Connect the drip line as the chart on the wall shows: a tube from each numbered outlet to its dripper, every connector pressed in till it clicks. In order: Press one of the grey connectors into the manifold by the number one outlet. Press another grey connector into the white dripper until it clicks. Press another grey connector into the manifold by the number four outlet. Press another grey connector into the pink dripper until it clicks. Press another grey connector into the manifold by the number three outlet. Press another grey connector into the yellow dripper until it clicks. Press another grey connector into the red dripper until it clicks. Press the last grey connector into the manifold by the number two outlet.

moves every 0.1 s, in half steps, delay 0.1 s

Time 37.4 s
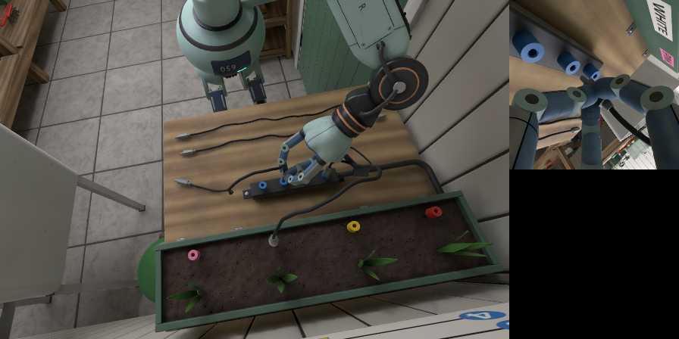C566 R507621300437572472434431472002t500495642i511502644m489502644e502534379

hold
hold
hold
hold
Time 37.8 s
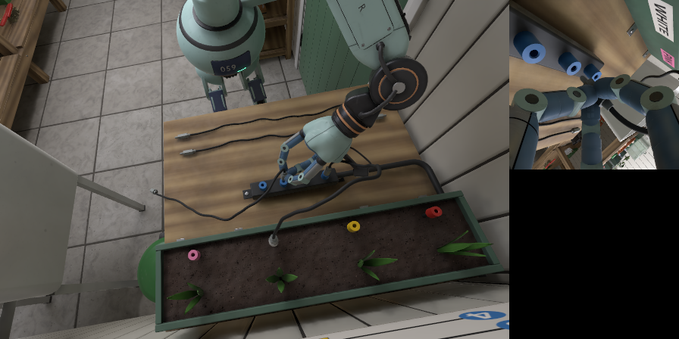C566 R507621300437572472433431472002t500495642i511502644m489502644e502534379

hold
hold
hold
hold
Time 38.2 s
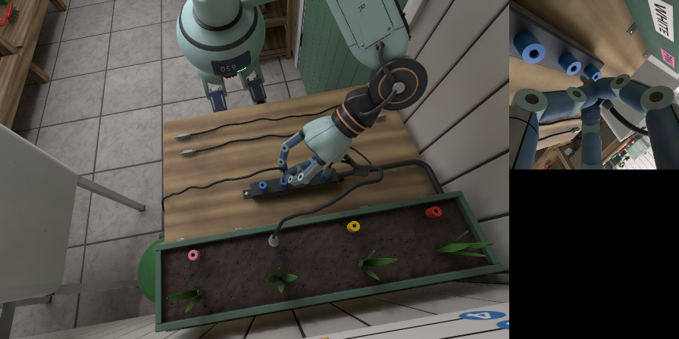C566 R507621300437572472433431472002t500495642i511502644m489502644e502534379

hold
hold
hold
hold
